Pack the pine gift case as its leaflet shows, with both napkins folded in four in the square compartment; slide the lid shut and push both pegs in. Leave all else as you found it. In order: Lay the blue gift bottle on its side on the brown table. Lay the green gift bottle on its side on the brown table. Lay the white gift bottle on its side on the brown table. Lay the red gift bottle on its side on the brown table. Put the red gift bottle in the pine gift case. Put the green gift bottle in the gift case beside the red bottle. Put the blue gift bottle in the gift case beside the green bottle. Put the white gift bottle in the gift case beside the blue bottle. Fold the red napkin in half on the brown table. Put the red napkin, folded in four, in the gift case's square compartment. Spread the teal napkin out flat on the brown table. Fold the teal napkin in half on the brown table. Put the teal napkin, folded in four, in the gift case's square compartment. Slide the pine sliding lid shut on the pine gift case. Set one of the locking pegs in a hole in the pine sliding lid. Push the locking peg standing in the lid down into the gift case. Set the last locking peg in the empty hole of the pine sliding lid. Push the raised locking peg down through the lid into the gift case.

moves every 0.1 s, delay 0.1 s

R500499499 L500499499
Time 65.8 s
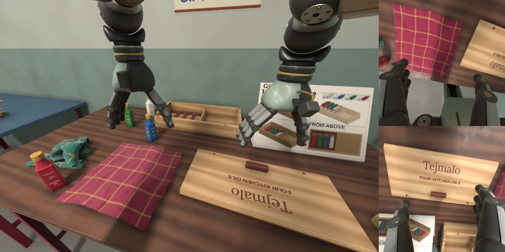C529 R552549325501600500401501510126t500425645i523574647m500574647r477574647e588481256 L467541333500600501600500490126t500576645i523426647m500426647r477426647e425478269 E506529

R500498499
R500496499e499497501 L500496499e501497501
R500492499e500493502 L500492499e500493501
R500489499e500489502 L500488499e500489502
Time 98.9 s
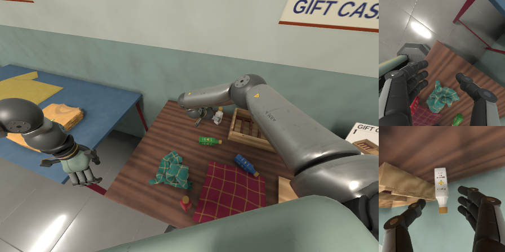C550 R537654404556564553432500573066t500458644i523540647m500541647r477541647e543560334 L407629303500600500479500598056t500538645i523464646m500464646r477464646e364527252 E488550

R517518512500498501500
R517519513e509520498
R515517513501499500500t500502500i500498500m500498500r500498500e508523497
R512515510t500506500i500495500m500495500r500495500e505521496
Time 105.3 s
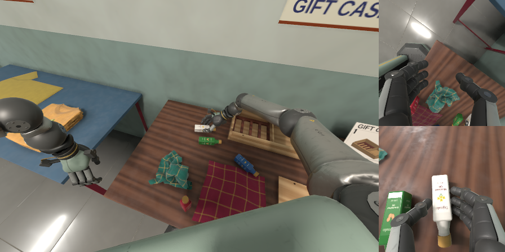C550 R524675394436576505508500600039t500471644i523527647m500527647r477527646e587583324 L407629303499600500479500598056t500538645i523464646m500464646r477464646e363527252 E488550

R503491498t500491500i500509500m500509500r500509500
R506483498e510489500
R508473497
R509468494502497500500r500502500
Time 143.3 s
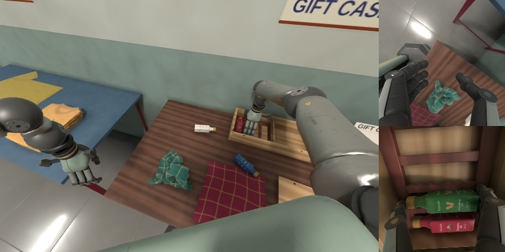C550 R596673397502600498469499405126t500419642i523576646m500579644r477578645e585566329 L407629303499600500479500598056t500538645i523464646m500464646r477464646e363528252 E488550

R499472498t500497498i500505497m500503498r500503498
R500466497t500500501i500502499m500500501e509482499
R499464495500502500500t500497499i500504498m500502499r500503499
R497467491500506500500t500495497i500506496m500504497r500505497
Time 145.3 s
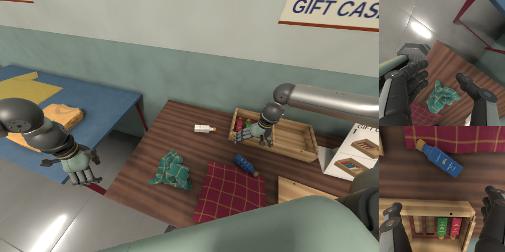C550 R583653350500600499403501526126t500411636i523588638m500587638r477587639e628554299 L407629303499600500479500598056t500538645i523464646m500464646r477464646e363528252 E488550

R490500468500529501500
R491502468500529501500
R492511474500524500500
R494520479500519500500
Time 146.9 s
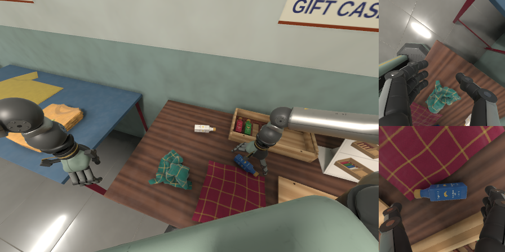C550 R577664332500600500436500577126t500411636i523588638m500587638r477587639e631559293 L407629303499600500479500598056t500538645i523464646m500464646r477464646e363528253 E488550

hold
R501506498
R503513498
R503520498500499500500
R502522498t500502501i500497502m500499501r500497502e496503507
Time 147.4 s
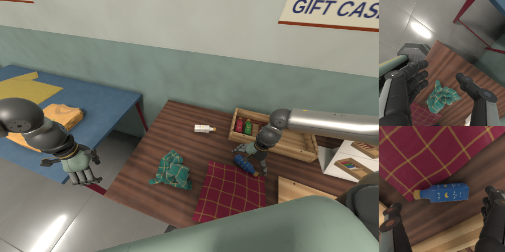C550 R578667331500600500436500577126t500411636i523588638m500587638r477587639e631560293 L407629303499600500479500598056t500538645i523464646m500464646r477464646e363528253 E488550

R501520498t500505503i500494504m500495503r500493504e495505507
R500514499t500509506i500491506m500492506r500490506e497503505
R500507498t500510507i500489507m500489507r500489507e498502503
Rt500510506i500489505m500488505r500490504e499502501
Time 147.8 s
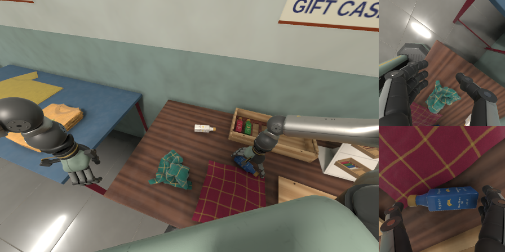C550 R579675331501600500435501576126t500415639i523583642m500583641r477581642e629561296 L407629303499600500479500598056t500538645i523464646m500464646r477464646e363528252 E488550

R500499499t500508504i500493503m500494503r500495502
Rt500501500i500498501m500499500r500499500
Rt500506502i500497501m500498501r500499501
Rt500511504i500494502m500494502r500495502
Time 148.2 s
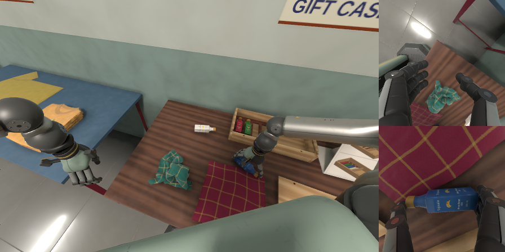C550 R579676331500600500435500576126t500419642i523576646m500577645r477575646e629562296 L407629303499600500479500598056t500538645i523464646m500464646r477464646e363528253 E488550

Rt500514506i500492503m500492503r500493503
hold
Rt500514506i500492504m500492504r500493503
Ri500492503
R500498499
R500488499
R500474500
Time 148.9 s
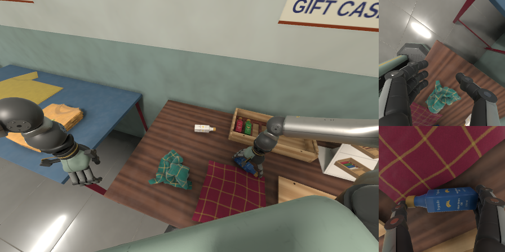C550 R579676331500600500435500576126t500420643i523574646m500576646r477573647e630562295 L407629303499600500479500598056t500538645i523464646m500464646r477464646e363528253 E488550

R501458501500498500500
R503451503500495500500
R507459512501486500500
R511474521502477500500t500515506i500494503r500495502
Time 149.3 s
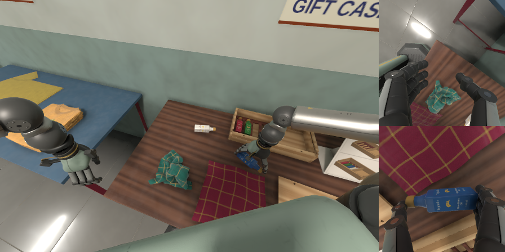C550 R579660332500600500433500574126t500420643i523574646m500576646r477573647e633557291 L407629303499600500479500598056t500538645i523464646m500464646r477464646e363528252 E488550

R514488526503474501500
R515496528503473501500
R515498528503472500500
R514498527504472500500e497496507
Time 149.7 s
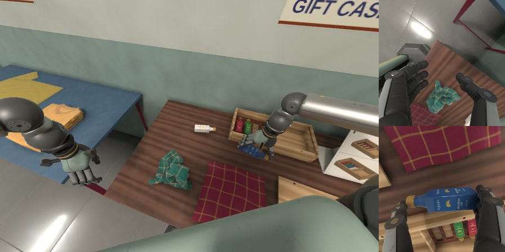C550 R584653343498600503411497545126t500420643i523575647m500576646r477573647e633555290 L407629303499600500479500598056t500538645i523464646m500464646r477464646e363528252 E488550

R514498526504472500500
R515497527504472500500
R515498527503472500500
R514498527503472500500
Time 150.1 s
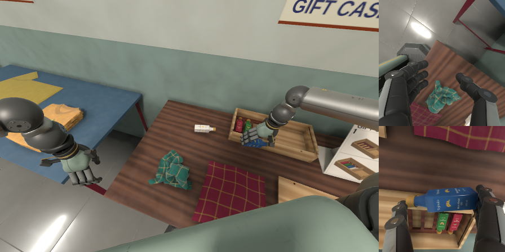C550 R591653355495600506400495504126t500420643i523575647m500576646r477573647e632554293 L407629303499600500479500598056t500538645i523464646m500464646r477464646e363528252 E488550

R514498527503472500500
R515498527504473500500
R515498526504473500500
R514498526503472500500
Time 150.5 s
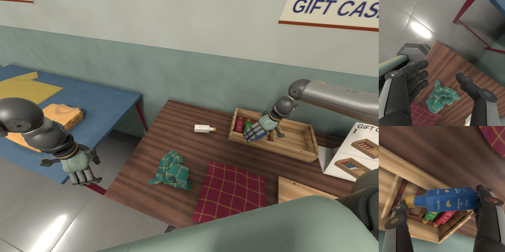C550 R597653367492599507407495464126t500420643i523575647m500576646r477573647e629554297 L407629303499600500479500598056t500538645i523464646m500464646r477464646e363528252 E488550

R514498527503472500500e484498522
R514498527503472500500e481496524
R514498527503473500500
R514499526503473500500
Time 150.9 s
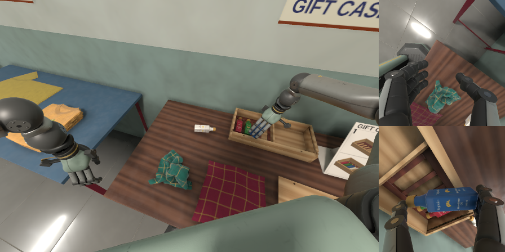C550 R603653379488599506430496429126t500420643i523575647m500576646r477573647e622553306 L407629303499600500479500598056t500538645i523464646m500464646r477464646e363528252 E488550

R514502525503473500500
R513505523503476500500
R508510514502485500500
R503512505501494500500
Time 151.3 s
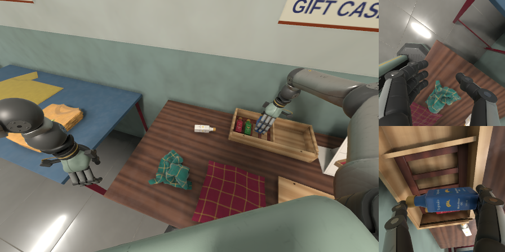C550 R609654391484599504462498407126t500420643i523575647m500576646r477573647e610555317 L407629303499600500479500598056t500538645i523464646m500464646r477464646e363528252 E488550

R501508499
Rt500516506r500495502
hold
hold
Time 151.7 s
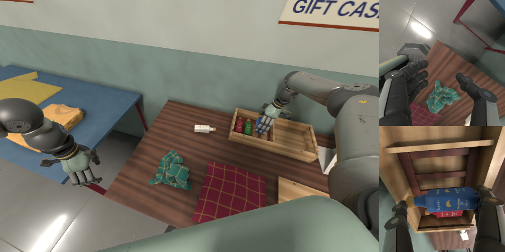C550 R610658392484599504467498405126t500420643i523575647m500576646r477573647e606558320 L407629303499600500479500598056t500538645i523464646m500464646r477464646e363528252 E488550

hold
hold
hold
R499498497
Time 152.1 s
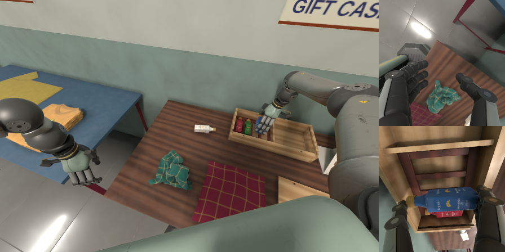C550 R610658392484599504467498406126t500421643i523575647m500576646r477574647e607558320 L407629303499600500479500598056t500538645i523464646m500464646r477464646e363528252 E488550

hold
R499498498
hold
hold
R500503498
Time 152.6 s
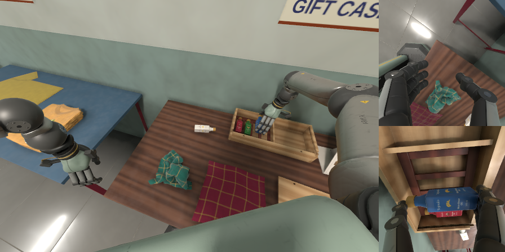C550 R609658392484599504467498406126t500421643i523575647m500576646r477574647e607558319 L407629303499600500479500598056t500538645i523464646m500464646r477464646e363528252 E488550

R500508497
R500512497
R500515498
R500515499
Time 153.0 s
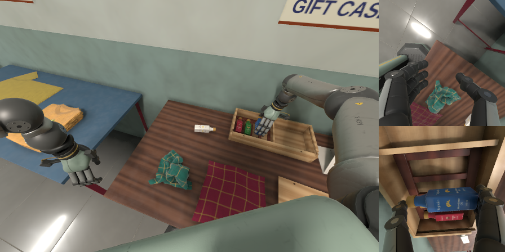C550 R610662392484599504467498406126t500421643i523575647m500576646r477574647e606560320 L407629303499600500479500598056t500538645i523464646m500464646r477464646e363528252 E488550

R501514499
R500512499
R500509499
R500506499
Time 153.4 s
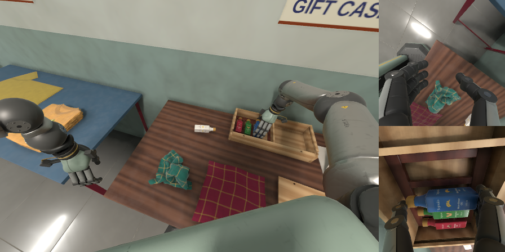C550 R610668392484599504467498406126t500421643i523575647m500576646r477574647e603565321 L407629303499600500479500598056t500538645i523464646m500464646r477464646e363528252 E488550

R499504498
R499502495499500498500
R499501493498500496500
R498500495497500491500
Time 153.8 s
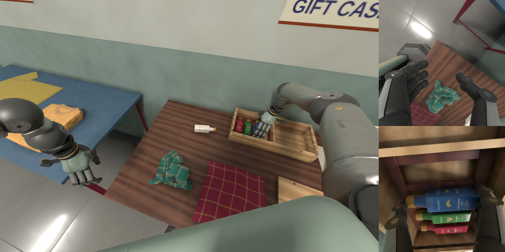C550 R610671391486599503467498406126t500421643i523575647m500576646r477574647e601566322 L407629303499600500479500598056t500538645i523464646m500464646r477464646e363528252 E488550

R497501498496500488500
R497502499496500490500
R498502500498500495500
hold
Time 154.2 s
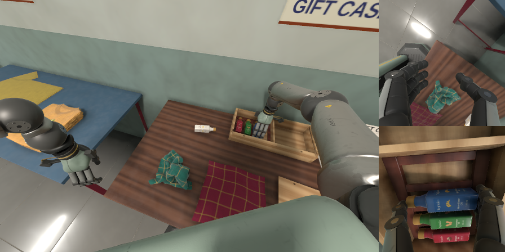C550 R609672391499600498467498406126t500421643i523575647m500576646r477574647e596566325 L407629303499600500479500598056t500538645i523464646m500464646r477464646e363528252 E488550

R500499498500500499500
hold
hold
R500499498t500512505i500495502m500494502r500497501
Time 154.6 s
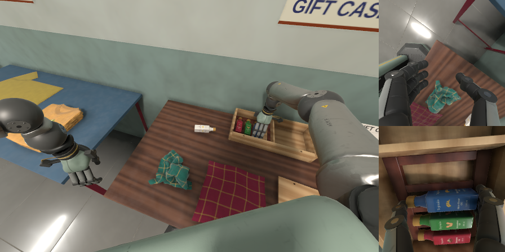C550 R609673391500600498467498405126t500421643i523575647m500576646r477574647e594567326 L407629303499600500479500598056t500538645i523464646m500464646r477464646e363528252 E488550

R500500498t500504502i500498501m500498501r500499501
Rt500499500i500501500m500501500r500501500
hold
Rt500500499i500500499m500500499r500500499
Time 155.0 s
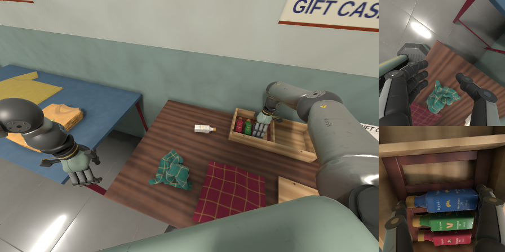C550 R609673391500600498467498406126t500419642i523577646m500578645r477575647e594567326 L407629303499600500479500598056t500538645i523464646m500464646r477464646e363528252 E488550

R500498498t500500499i500500499m500500499r500501499
R499491498t500498498i500503498m500503498r500503498
R499482498t500495496i500507495m500506496r500507495
R499473498t500497498i500505496m500504497r500506496
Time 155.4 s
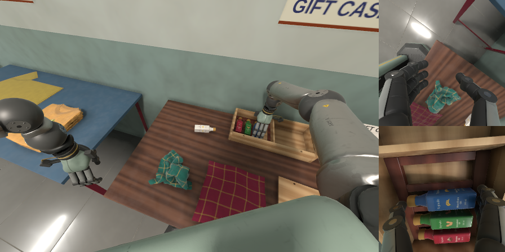C550 R609671391501600498467498406126t500418641i523578645m500579644r477577645e595567325 L407629303499600500479500598056t500538645i523464646m500464646r477464646e363528252 E488550

R499468497t500499500i500503498m500502499
R497465498500501500500
R493467499500503500500t500500501i500501499m500501499r500502499
R476477500500510501500t500497497i500504497m500504497r500505497
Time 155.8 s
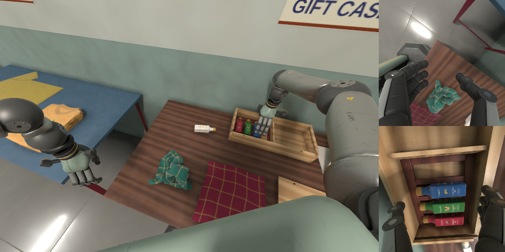C550 R608657391500600498466498406126t500415640i523582642m500582642r477582642e601558323 L407629303499600500479500598056t500538645i523464646m500464646r477464646e363528252 E488550

R460487500500517500500t500496496i500505496m500505496r500505496
R451493501500521500500r500504497
R449497501500523500500t500497498
R449499501500523500500e483503510
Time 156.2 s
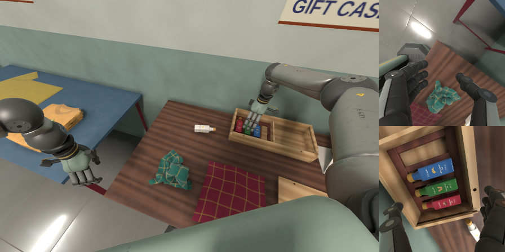C550 R592653392500600499443499418126t500412637i523587638m500587638r477586638e601554323 L407629303499600500479500598056t500538645i523464646m500464646r477464646e363528252 E488550

R448499501500523500500e479502511
R450498501500523500500e477503511
R448499501500523501500e473499514
R450500501500523500500
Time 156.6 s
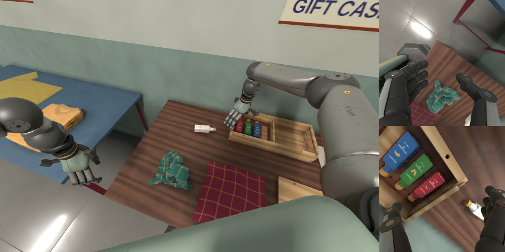C550 R570652393500600499419500442126t500411636i523587638m500587638r477587638e594555327 L407629303499600500479500598056t500538645i523464646m500464646r477464646e363528252 E488550

R449499502500523500500e467501513
R450500501500523500500e465501513
R449499501500523500500e463502510
R450499501500523500500e460502509
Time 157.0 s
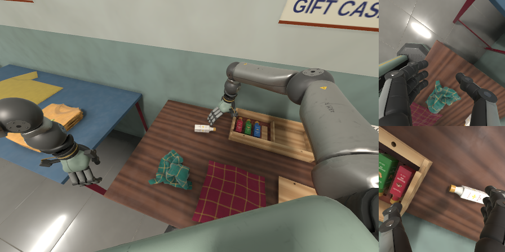C550 R547653394500600499404500473126t500411636i523587638m500587638r477587638e582554332 L407629303499600500479500598056t500538645i523464646m500464646r477464646e363528252 E488550

R452501501500523500500e458504507
R460511501501519500500
R469522501501514500500
R484525500500508501500
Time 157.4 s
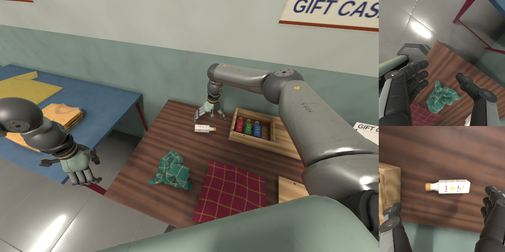C550 R530654395501600500400501501126t500411636i523587638m500587638r477587638e566556335 L407629303500600500479500598056t500538645i523464646m500464646r477464646e363528252 E488550

R495522499
R502513498
hold
hold
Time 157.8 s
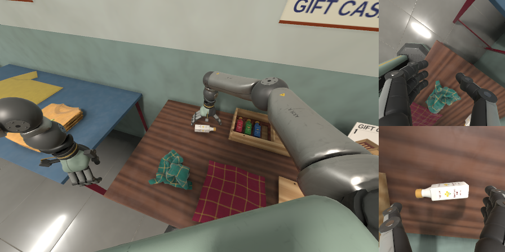C550 R525664395500600500400500508126t500411636i523587638m500587638r477587638e560563335 L407629303500600500479500598056t500538645i523464646m500464646r477464646e363528252 E488550

hold
R500499499
hold
R501503499
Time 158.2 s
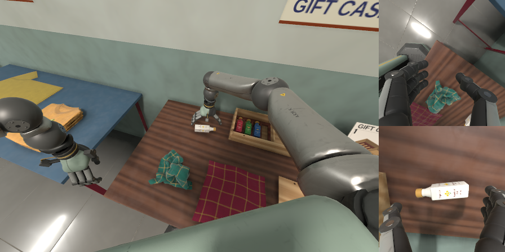C550 R525664395500600500400500508126t500411636i523587638m500587638r477587638e560563335 L407629303500600500479500598056t500538645i523464646m500464646r477464646e363528252 E488550

R501510499500499500500
R501516499500498500500
R500522499
R500521499501499500500t500503502i500498502m500498502r500498502
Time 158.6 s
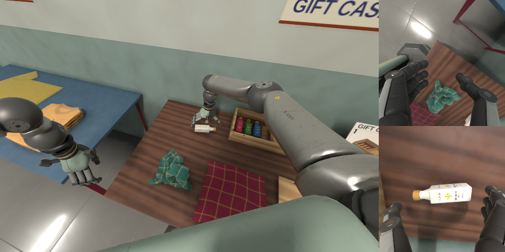C550 R525669395500600500400500506126t500411636i523587638m500587638r477587638e557565335 L407629303500600500479500598056t500538645i523464646m500464646r477464646e363528252 E488550

R501517499t500506504i500495504m500494504r500495504
R501510499t500509506i500492506m500491506r500491506
Rt500511507i500489507m500489507r500489507
Rt500511505i500488505m500489505r500489505
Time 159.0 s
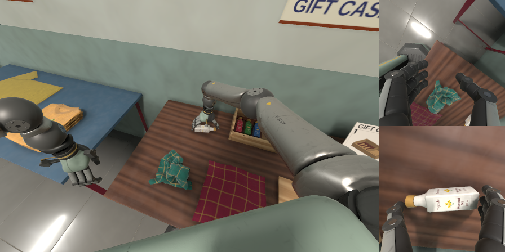C550 R525676395500600500400500505126t500417640i523582642m500581642r477581643e553571333 L407629303500600500479500598056t500538645i523464646m500464646r477464646e363528252 E488550

R501498498500500500500t500501501i500498501m500499500r500499501
R501499498t500504502i500499500m500499500r500499500
Rt500510504i500497501m500497501r500498500
Rt500513505i500495502m500495502r500496501
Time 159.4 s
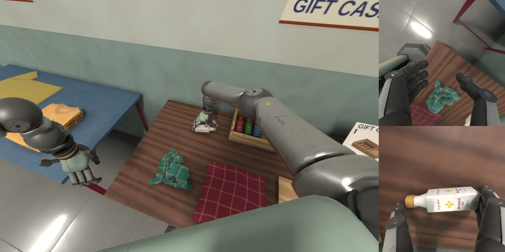C550 R525675395500600500400500505126t500420642i523578644m500578644r477575646e553571333 L407629303500600500479500598056t500538645i523464646m500464646r477464646e363528252 E488550

Rt500514506i500491504m500491504r500494503
Rt500513505
Ri500490504m500490504
Rr500498501
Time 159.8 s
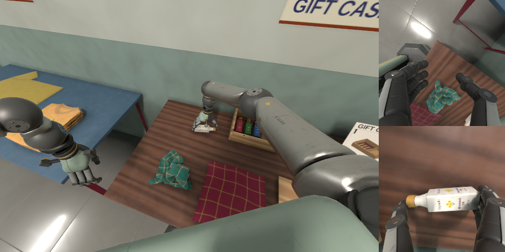C550 R525675395500600500400500505126t500422644i523577645m500578644r477572647e553571333 L407629303500600500479500598056t500538645i523464646m500464646r477464646e363528252 E488550

Rm500490504r500499500
R502498498
R502488498
R501474498
R501459498
R502451498500499500500
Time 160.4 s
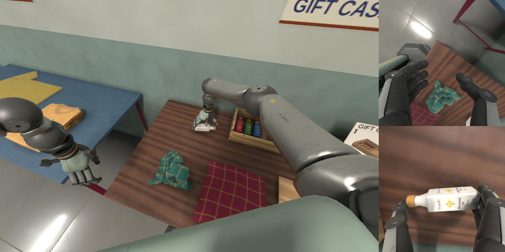C550 R525670395500600500400500505126t500422644i523577645m500577645r477571648e556567334 L407629303500600500479500598056t500538645i523464646m500464646r477464646e363528252 E488550

R509449497499497500500
R519455496499493499500e517467502
R534472495498488499500e521472499
R546487494497483499500e524481498
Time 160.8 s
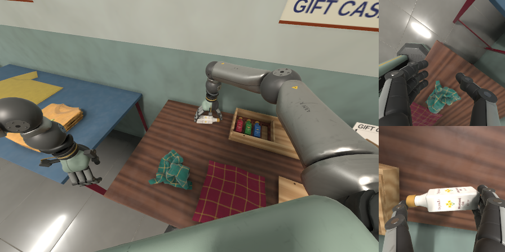C550 R529651395501600500400501500126t500422644i523577645m500577645r477571648e566554335 L407629303500600500479500598056t500538645i523464646m500464646r477464646e363528252 E488550

R553497493497481499500i500490504m500489504r500501500e524492496
R553498494497480498500e523495495 Le501499503
R552501494497480498500e518495495
R552501494497480498500e518496495
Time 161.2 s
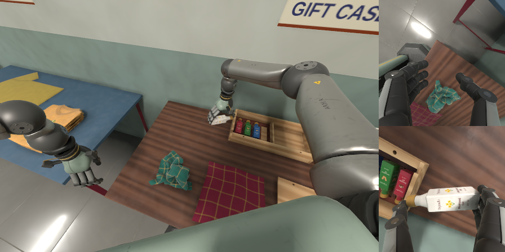C550 R550649393503600496404502473126t500422644i523577645m500577645r477571648e578550333 L407630303500600500479500598056t500538645i523464646m500464646r477464646e363529252 E488550

R550497495498481498500e517498494
R552499493497481498500
R552500493497480498500
R551499494498480498500
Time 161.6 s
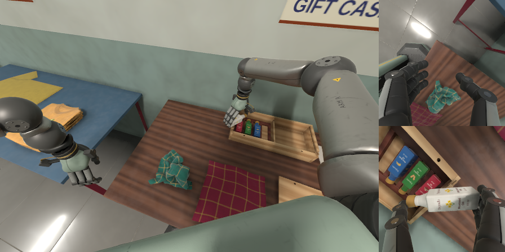C550 R569647392507600494414503449126t500422643i523577645m500577645r477571648e587546330 L407628303500600500479500598056t500538645i523464646m500464646r477464646e363528252 E488550

R551500494498480498500
R550499494497481498500
R551499494497481498500
R551499494498480498500e512508494
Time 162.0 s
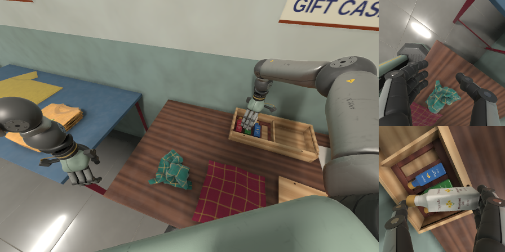C550 R595647390513599492436502424126t500422643i523577645m500577645r477571648e594545327 L407628303499600500479500598056t500538645i523464646m500464646r477464646e363528252 E488550

R552501494498480498500e512512495
R549504494498481498500e508513496
R534512496498486499500e501516500
R519520497499492499500e495521503 Le502500503
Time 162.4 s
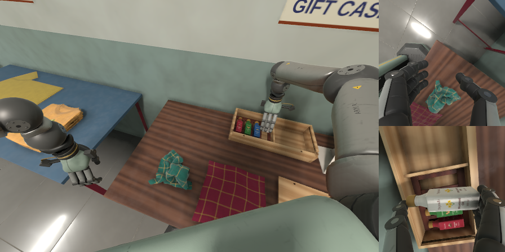C550 R617649388517598493460500408126t500422643i523577645m500577645r477571648e600549324 L407629303499600500479500598056t500538645i523464646m500464646r477464646e363528252 E488550

R506519499e492521505
R501515498e492514504
R500510497t500512504m500489504r500501499
hold
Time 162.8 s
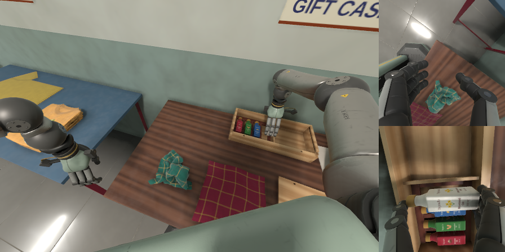C550 R622657387518598492467499406126t500422643i523577645m500577645r477571648e599556325 L407629303499600500479500598056t500538645i523464646m500464646r477464646e363528252 E488550

hold
hold
R499502498
R499507499
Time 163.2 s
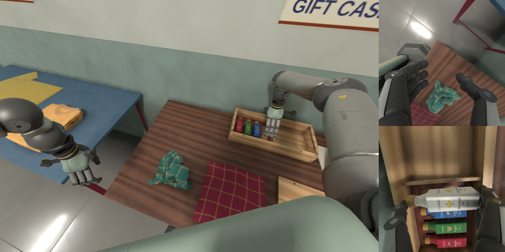C550 R622658388518598493467499406126t500422643i523577645m500577645r477571647e599557325 L407629303499600500479500598056t500538645i523464646m500464646r477464646e363528252 E488550

R499512499500500499500
R499515499e487519505
R500515500
R501513499
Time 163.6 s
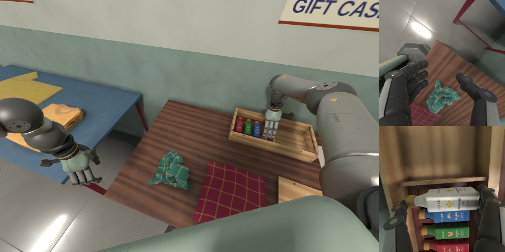C550 R622663388519598493467499406126t500422643i523577645m500577645r477571647e596561326 L407629303499600500479500598056t500538645i523464646m500464646r477464646e363528252 E488550

R500511500
R500509499
R499506498
R499504497
